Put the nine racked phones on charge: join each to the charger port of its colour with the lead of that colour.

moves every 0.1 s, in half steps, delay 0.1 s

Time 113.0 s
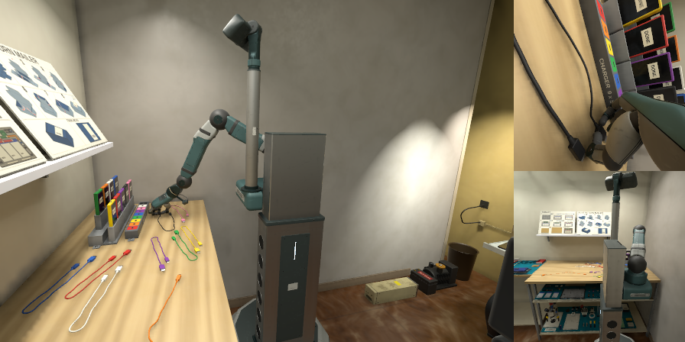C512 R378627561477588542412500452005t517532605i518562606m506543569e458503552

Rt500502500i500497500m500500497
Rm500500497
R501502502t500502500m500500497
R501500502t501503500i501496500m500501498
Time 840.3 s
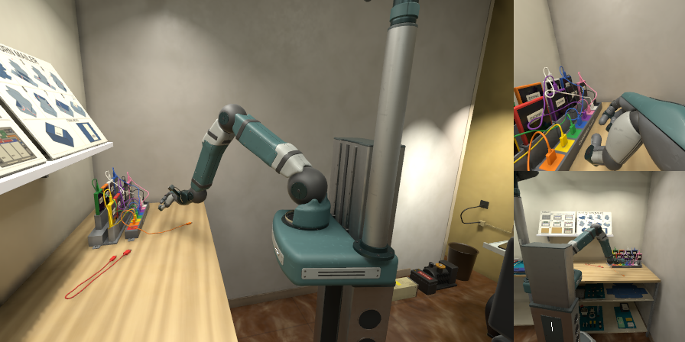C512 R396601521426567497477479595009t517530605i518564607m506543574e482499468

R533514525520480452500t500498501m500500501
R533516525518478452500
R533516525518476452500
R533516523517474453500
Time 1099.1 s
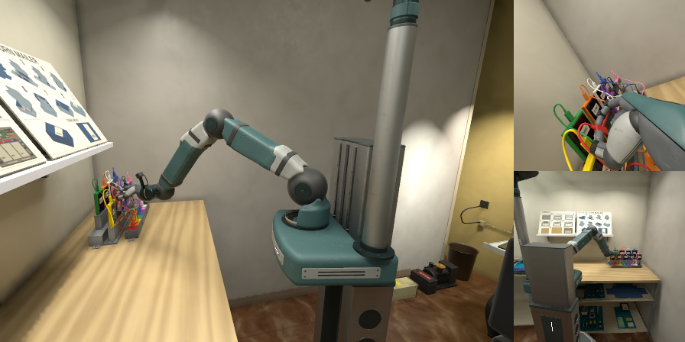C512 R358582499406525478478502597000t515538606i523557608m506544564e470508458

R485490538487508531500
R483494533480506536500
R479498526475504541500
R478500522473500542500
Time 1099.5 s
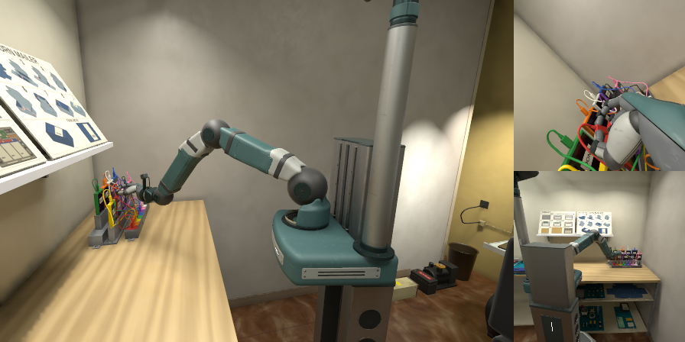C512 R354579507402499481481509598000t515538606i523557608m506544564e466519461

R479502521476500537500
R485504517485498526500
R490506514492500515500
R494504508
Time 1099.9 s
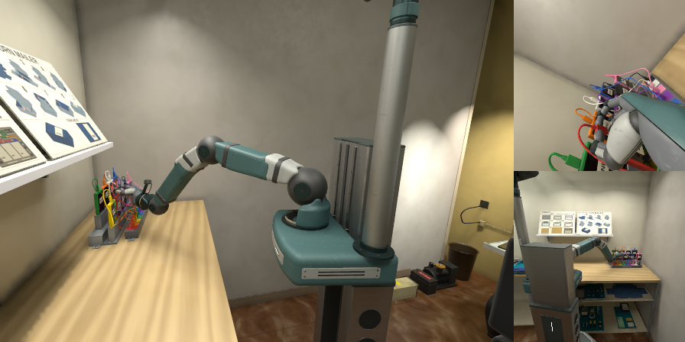C512 R349578510405473483477518596000t515538606i523557608m506544564e463531463

R499502504
R501500502500500500500
hold
hold
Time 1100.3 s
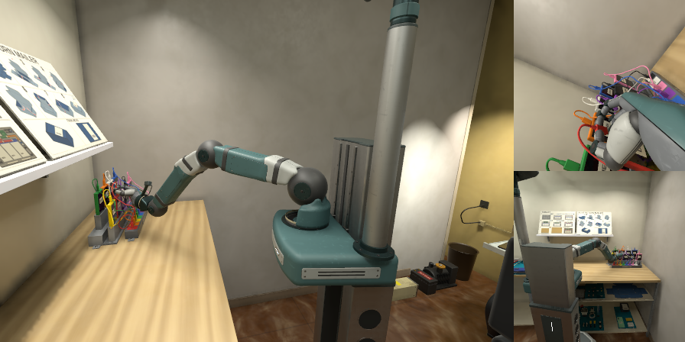C512 R349579511406472483477518596000t515538606i523557608m506544564e463532463

hold
hold
R501498502501500497500t503510495i497490494m500501499
R499498503506502492500t504508496i497492495
R501498502510502486500t503507497i498492496
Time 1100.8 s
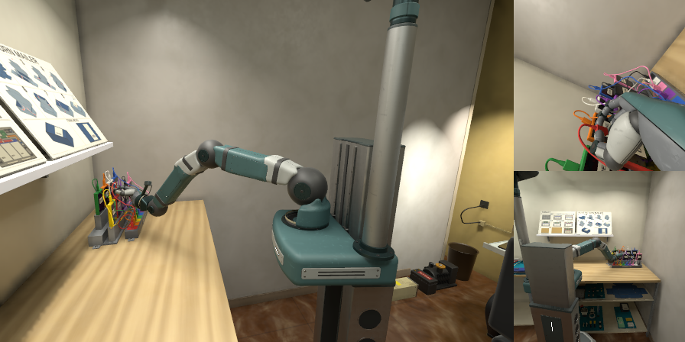C512 R349579512405473483478518596000t515538606i520558608m506545563e463532463

R501496502514502483500t503507497i501492496
R500498500515502481500t502507497i501493496
R500500500516502478500t502506497
R500498500516500478500
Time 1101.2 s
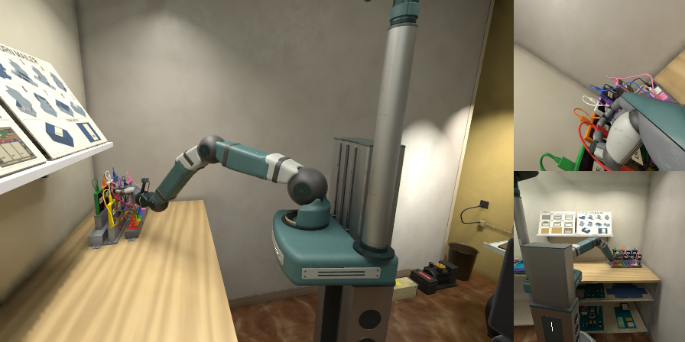C512 R349579512402488482481511598000t516537606i518558608m506545563e464527463

R502498499515500481500
R500498500512500484500i501494497
R500500500508500487500
R500500500506500492500
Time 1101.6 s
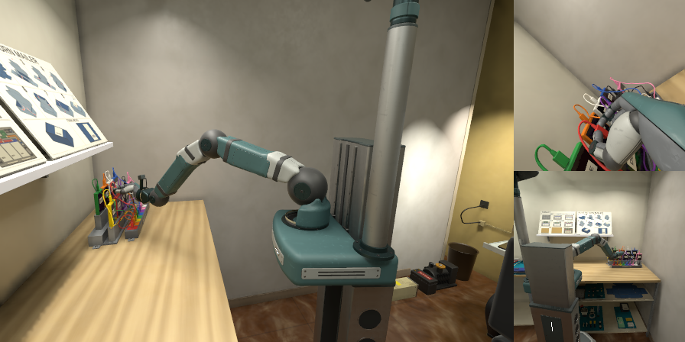C512 R349579512402504482482503598000t516536606i518558608m506545563e465522462

hold
Rt502506498
hold
hold
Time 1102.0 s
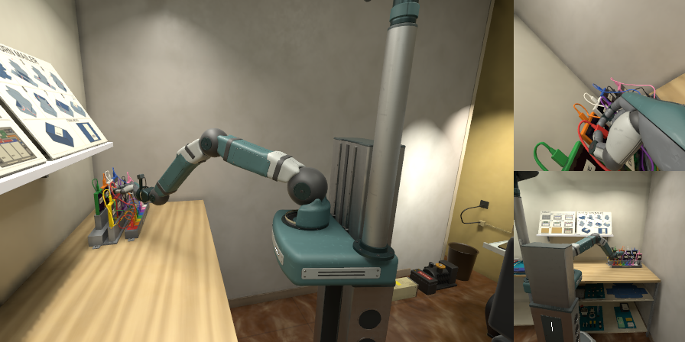C512 R349579512402506482482502598000t517536606i518558608m506545563e466522462

R497502499498500501500
hold
R496504499497500499500
R496504499496500499500
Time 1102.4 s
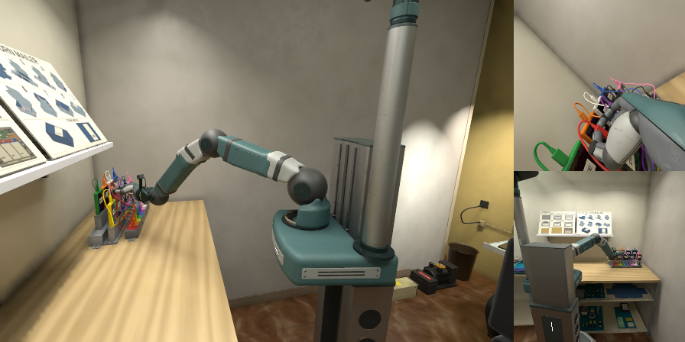C512 R349580512402505482482503598001t517536607i518558608m506545563e465522462

R497504499
R499504498
R500502500
hold
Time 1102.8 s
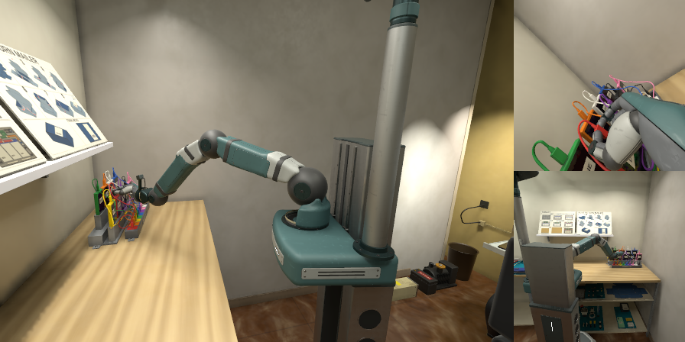C512 R348581512402505482482505598001t517536607i518558608m506545563e465523462

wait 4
R501500502
R501502502
hold
R500502500
R500502500
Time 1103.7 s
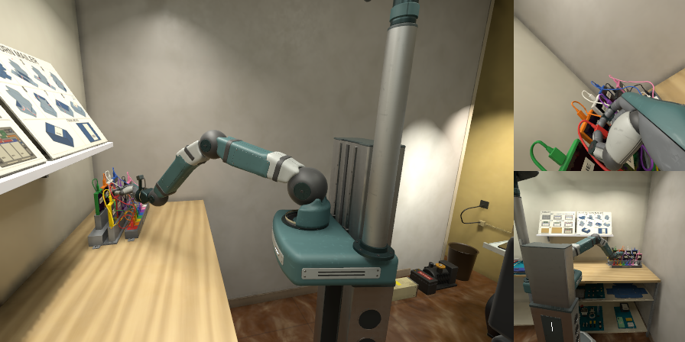C512 R348581512402505482482505598001t517536607i518558608m506545563e465523463

R500502500
R500502500
hold
hold
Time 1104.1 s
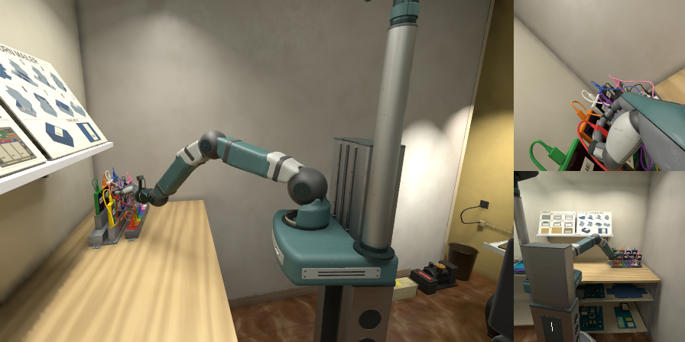C512 R348581512402505482482504598001t517536607i518558608m506545563e465524463

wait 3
R500498500502500499500
R497496499504500501500
R495494497t501506497i501495497
R493494498503500501500
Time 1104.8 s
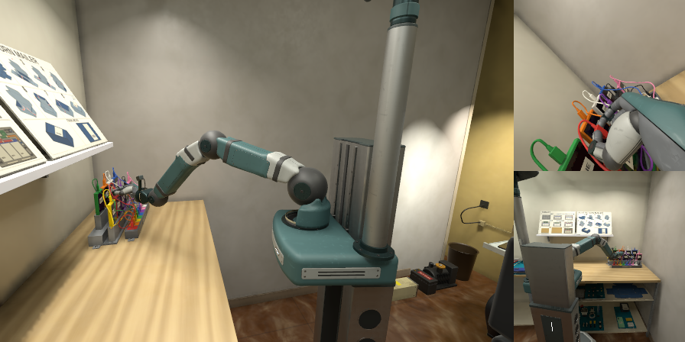C512 R348581512402506482482503598001t517536607i518558608m506545563e465524462

R491498497
R491502497500500500500
R491504499
R496504499500500500500
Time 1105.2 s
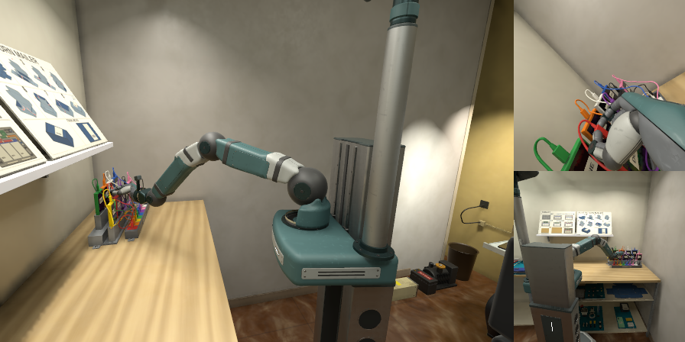C512 R346581511402505481481502598001t517536606i518558608m506545563e464525462

R497506499
R500506500
R503506501501500496500
R504502501503500489500
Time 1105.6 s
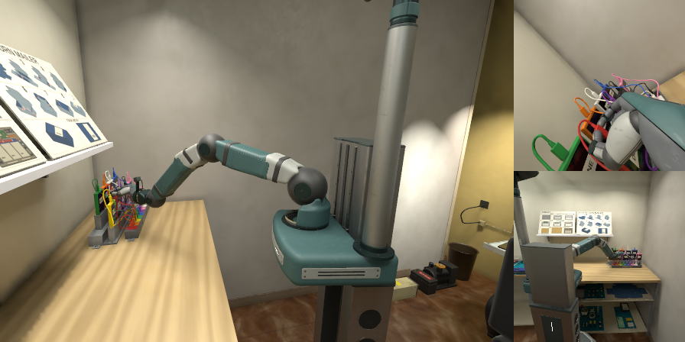C512 R345582511402506481481502598001t517536606i518558608m506545563e464526462

R504500501505500484500t501505498i501495498
R507500502505500482500
R507498502503500484500t501504498i501496498m500499501
R507498502503500484500m500499502
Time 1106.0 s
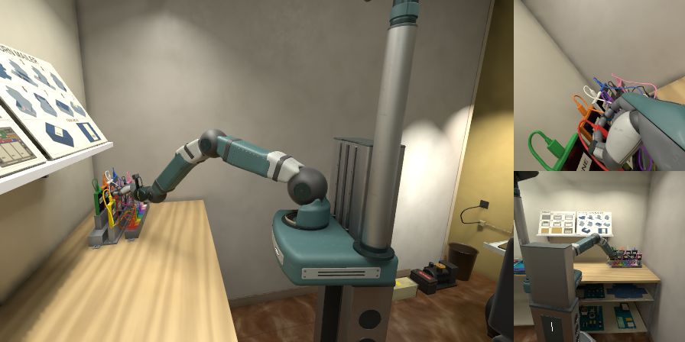C512 R347582511404519481481501598001t517536606i518558608m506545563e466521462

R507500502502500487500
R504498501503500491500m500500502
R504500501
Rt501503499i500496498
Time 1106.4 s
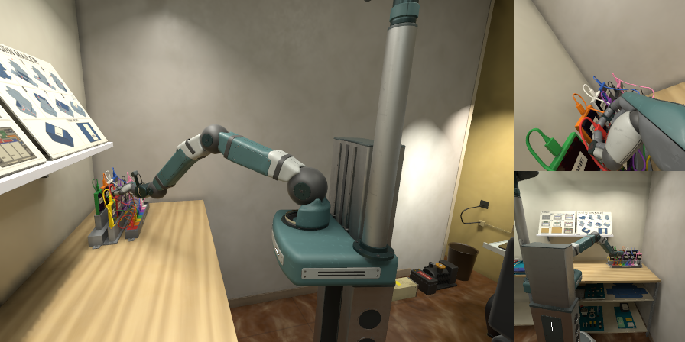C512 R348583512405526481481500598000t517536606i519558608m506544565e466519462

Rt501504499m500500501
hold
Rt501505498i501495497
Rm500500499
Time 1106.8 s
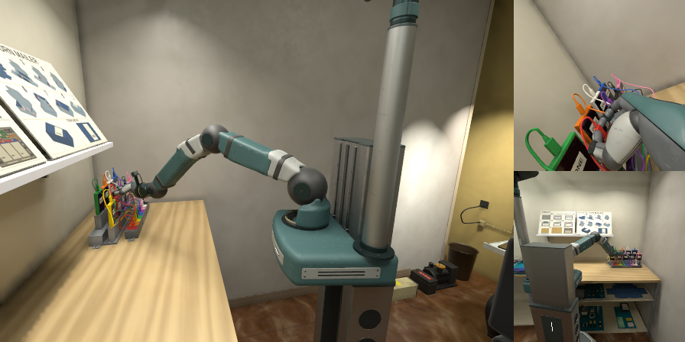C512 R348583512405526481481500598001t517536607i518558609m506544566e466519462

Rt501506497i501494497m500500498
hold
R500498500
R500498500500500500500t501508497i501492496m500501499
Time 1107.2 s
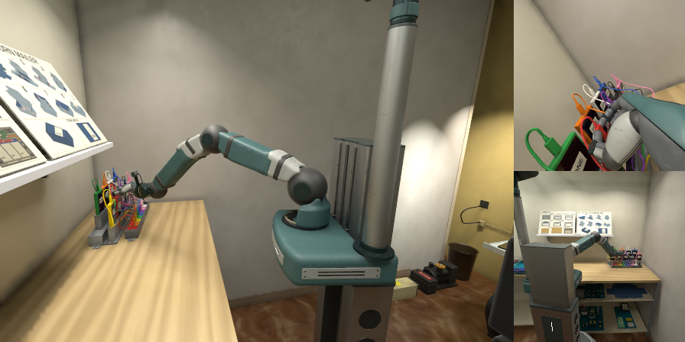C512 R348583512405526481481500598000t517536606i518558609m506544564e466519462

R500496500t501507497i501493496
R500492500t501505498i501495497
R500490500t501504499i501496498
R502492499m500499501
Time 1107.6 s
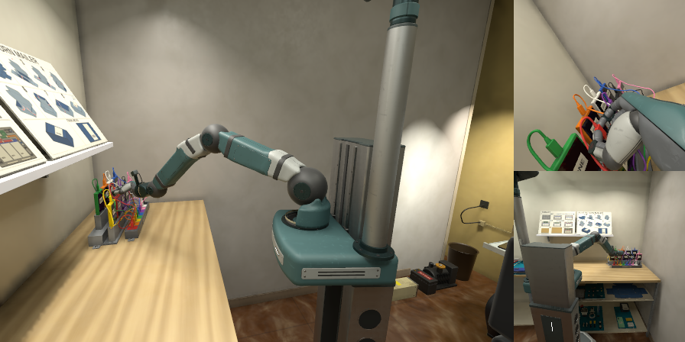C512 R348582512405526481481500598000t517536606i518558609m506545563e467518462

R503494501m500499502
R504498501t501504498
R507500502
R507500502
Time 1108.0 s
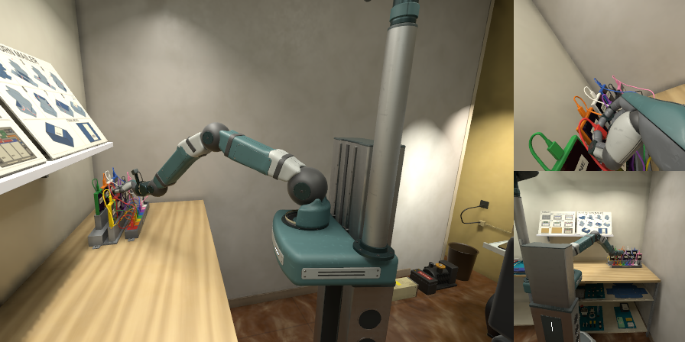C512 R349581512405526482481500598000t517536607i518558609m506544565e467517462

R507500502
R504502501500500500500
hold
R500500500
hold
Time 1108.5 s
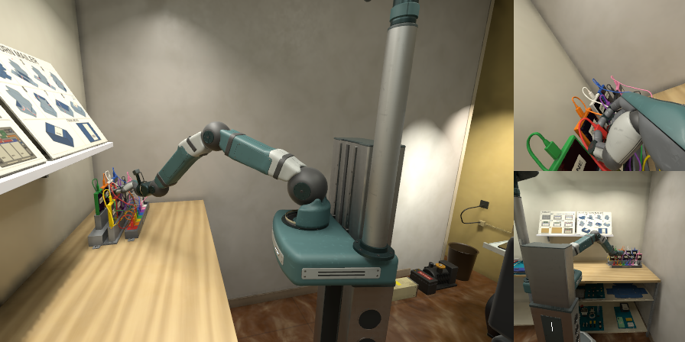C512 R350581512405526482481500598000t517536607i518558609m506544565e467516462

hold
R500500500498500507500
R500500500498502513500
R499502498497502516500
R499502498495502518500
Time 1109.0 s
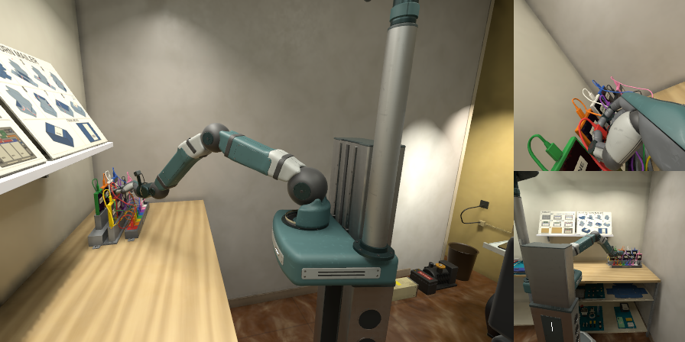C512 R349581512403519482482500598000t517536607i518558609m506544565e467518462

R499502498495502518500
R500502500496500514500
R500500500499500509500
hold
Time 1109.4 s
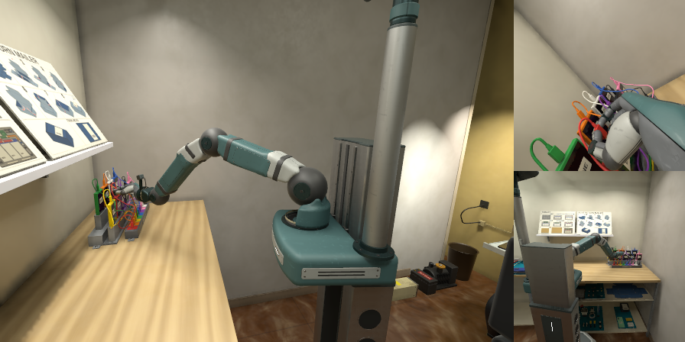C512 R349581512402509482482501598000t517536607i518558609m506544565e466521462

hold
hold
hold
R497500503
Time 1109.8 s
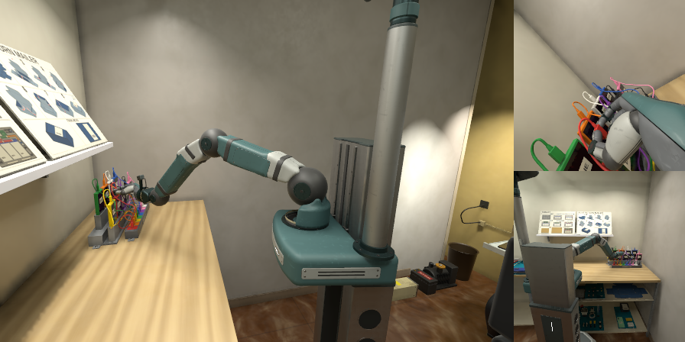C512 R349581512402508482482501598000t517536607i518558609m506544565e466522463

hold
R499502503
R500504500
R500504500
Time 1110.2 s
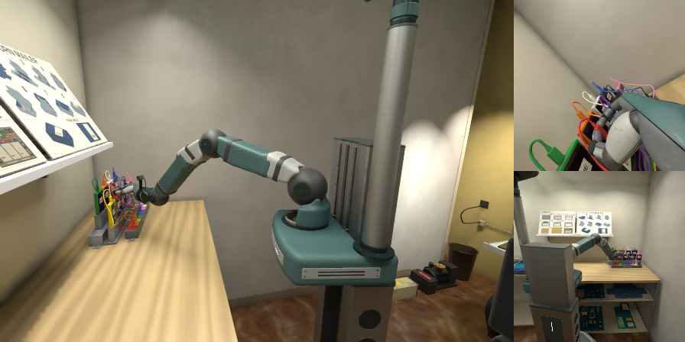C512 R349581512402508482482501598000t517536607i518558609m506544565e465523463

R500504500
hold
R500504500i501495498
Rt501505497i501494497m500500499
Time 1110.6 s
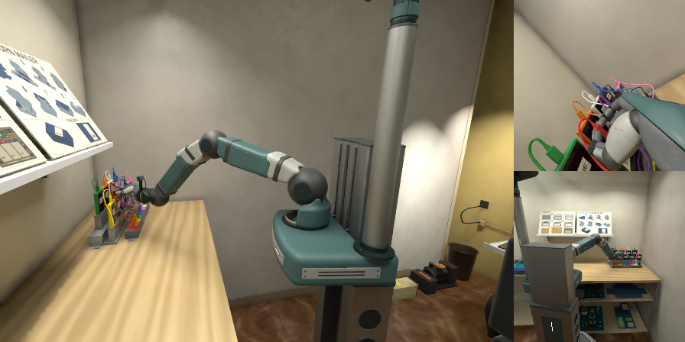C512 R349581512402508482482501598000t518536607i519558609m506544565e465523463

Rt501506497
Rt501507496i501493496m500501498
Rt500508497
Rt500508496i501492496
hold
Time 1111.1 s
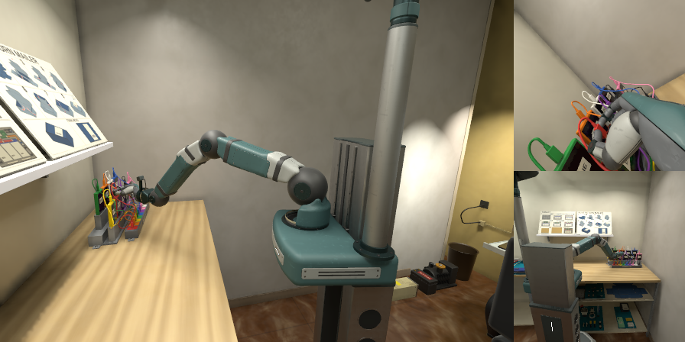C512 R349582512402508482482501598000t518536606i519558608m506545563e465523463

Rt501508496
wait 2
R500502500
R500498500
R499498498
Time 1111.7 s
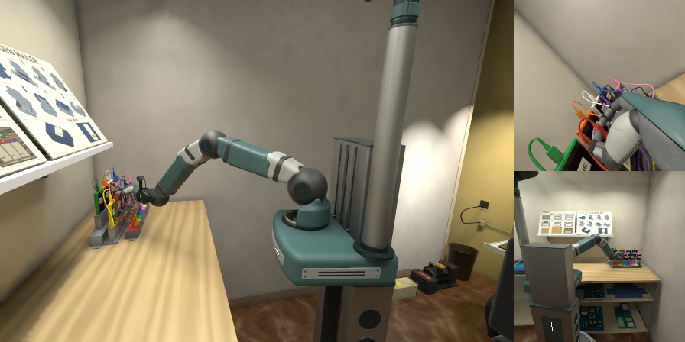C512 R349581512402508482482501598000t518536606i518558608m506545563e465523463

R501496497
hold
R501498497
hold
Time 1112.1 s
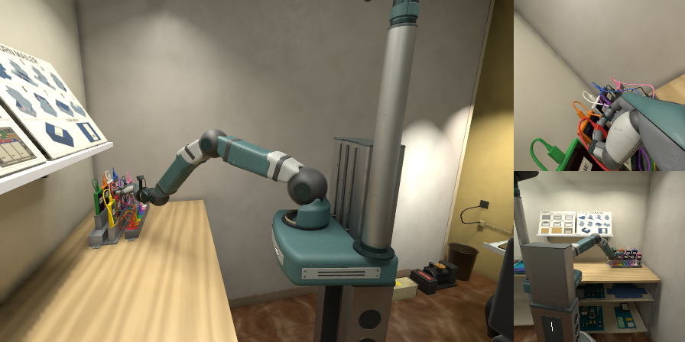C512 R349581512402508482482501598000t517536606i518558608m506545563e465522463

hold
hold
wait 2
R500500500503500503500
R501500502504500505500
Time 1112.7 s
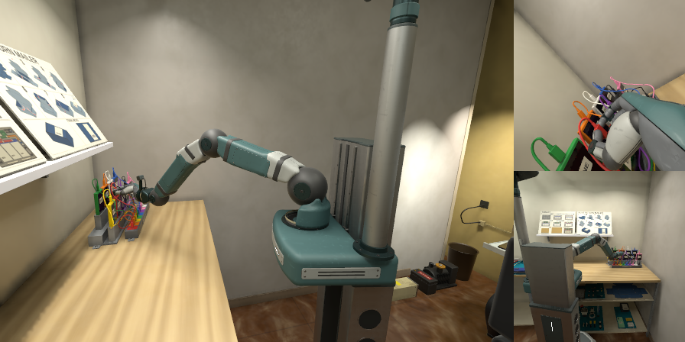C512 R349581512402507482482501598000t517536606i518558608m506545563e465522463

R501502502504500505500
hold
R500502500500500500500
R500502500
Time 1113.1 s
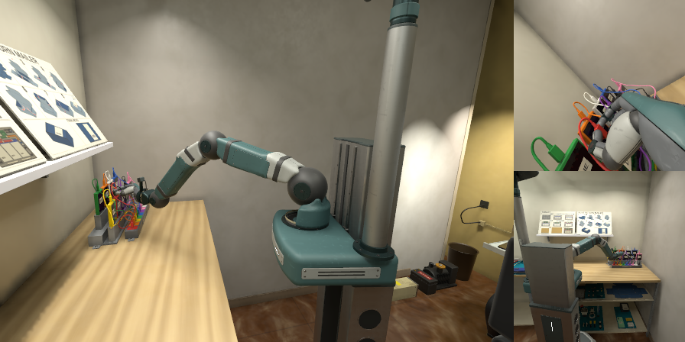C512 R349581512402505482482498598000t517536606i518558608m506545563e465524463

R500504500
R500506500
hold
R500504500
R500504500
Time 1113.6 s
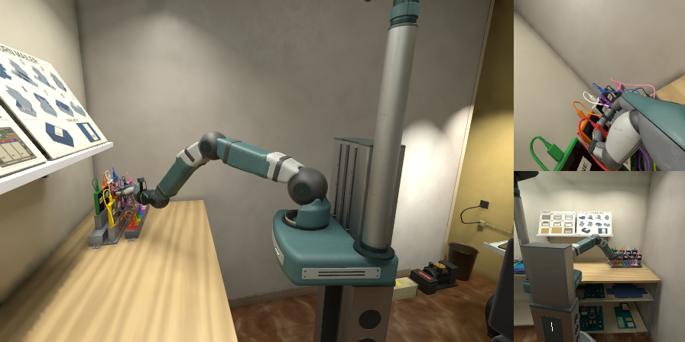C512 R349582512402505482482498598000t518536606i518558608m506545563e465524463

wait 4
R500506500t501509496i502491495
hold
R500506500
R502506499
R500506500
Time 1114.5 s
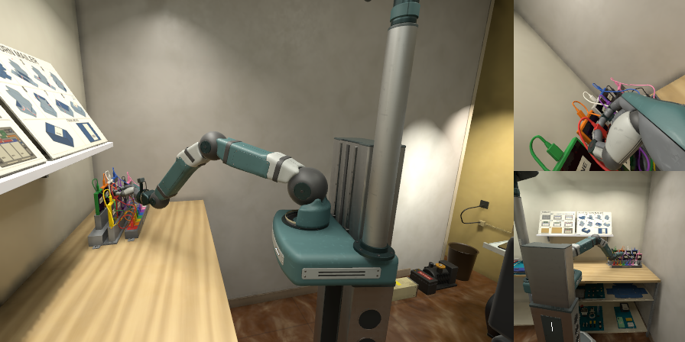C512 R349582512402505482482498598000t518537606i519558608m506545563e465524463

hold
R496506501
R497506499
hold
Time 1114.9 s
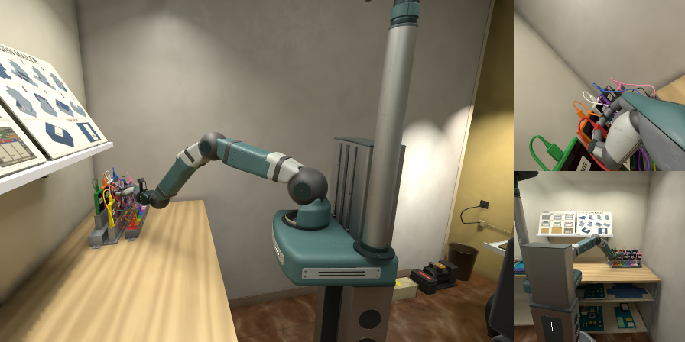C512 R349582512402505482482498598000t518536606i519558608m506545563e465525463

R500506500
hold
hold
hold
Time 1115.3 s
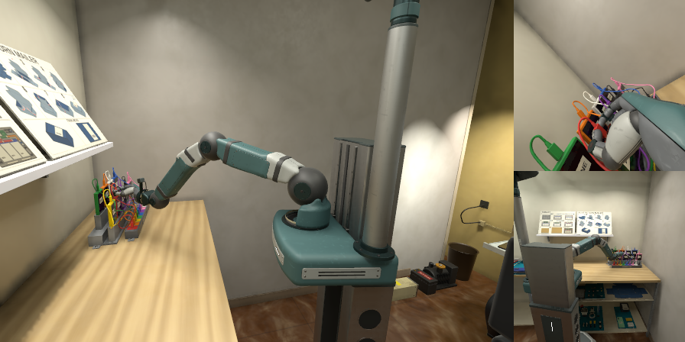C512 R349582512402505482482498598000t518536606i519558608m506545563e465525463

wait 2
Ri501490495
R498510501t500510495
R498512501t501510495
hold
R499512498
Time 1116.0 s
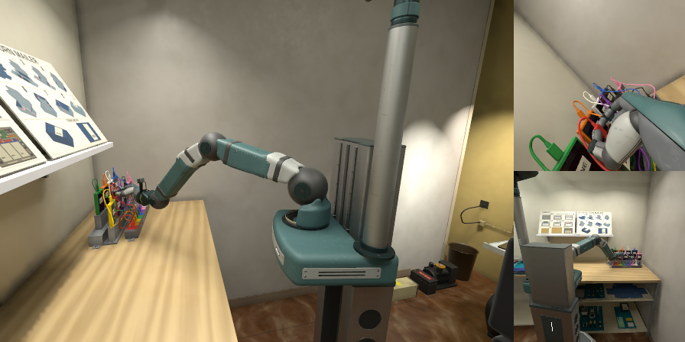C512 R349582512402505482482498598000t518536606i518558608m506545563e465525463

hold
R500510500
R499510503
R498510501
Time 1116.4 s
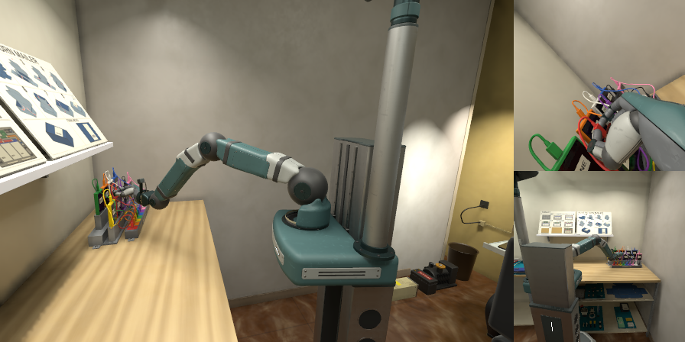C512 R349582512402505482482498598000t519537606i518558608m506545563e465525463

R497510499
hold
hold
hold
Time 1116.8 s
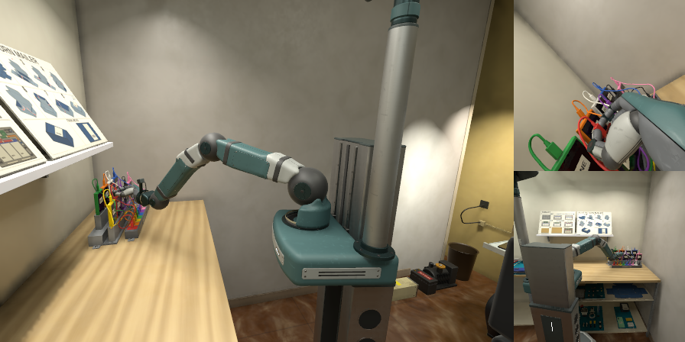C512 R349582512402505482482498598000t519537606i518558608m506545563e464526463

hold
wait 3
R500512500t500513493i502487493
R500514500501500497500t501514492i503487492
R500514500
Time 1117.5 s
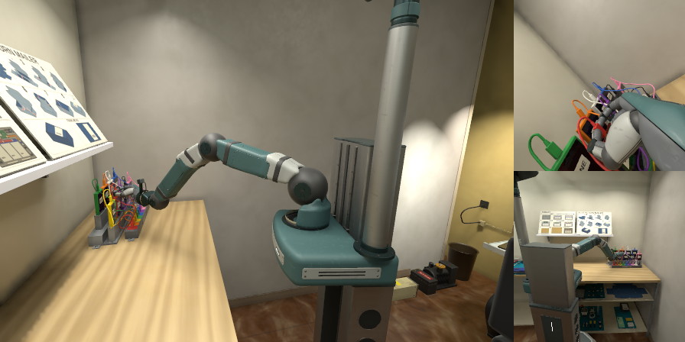C512 R349583512402505482482498598000t519537606i523557608m506545563e464526463

R500512500502500499500
hold
hold
hold
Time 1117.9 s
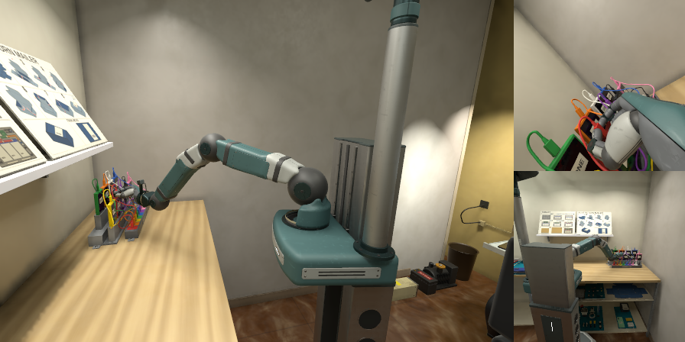C512 R349584512402506482482496598000t519537605i518557608m506545563e464526463

R500508500
R498508501
R497508499
hold
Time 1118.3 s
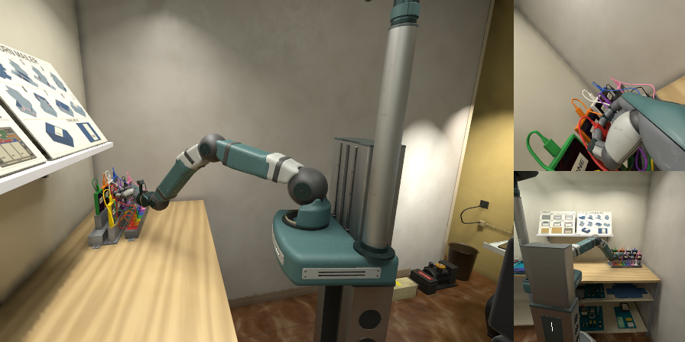C512 R349584512402506482482496598000t519537605i518557608m506545563e464526463

R500508500
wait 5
R500504500
R499500498
R499496498
R497494499t501513493
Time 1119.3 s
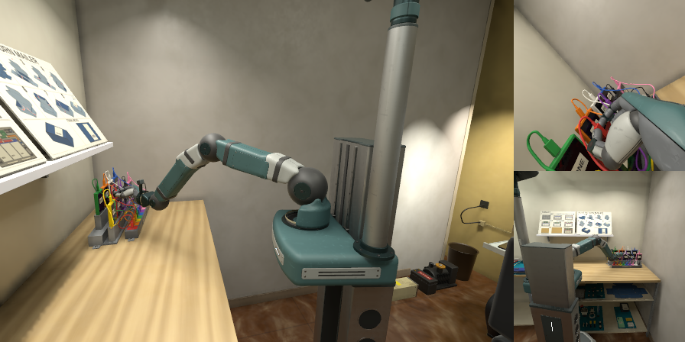C512 R349583512402506482482496598000t519537605i518557608m506545563e464526463

Rt500509496i502491495m500499502
R500496500t500501499i501498498m500500506
Rt499495501i499504499m500499510
Rt500495501i499504499m500499508
